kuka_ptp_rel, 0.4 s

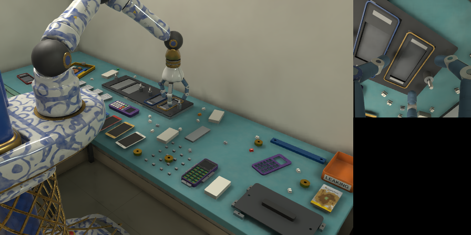R joints -26 60 -51 99 59 51 40, 536 -80 849, 0 0 -100, -3 -100 0, 84, tips 0 -50 147, 43 25 146, -43 25 146. Torso joints 581. Base. Camera -455 -889 1516, 67 53 -51, 63 -78 2

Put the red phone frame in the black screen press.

PTP_REL {A1 -1.73, A2 -4.24, A3 -3.27, A4 0.14, A5 -4.31, A6 3.58, A7 2.46}
GRIP(84.8)
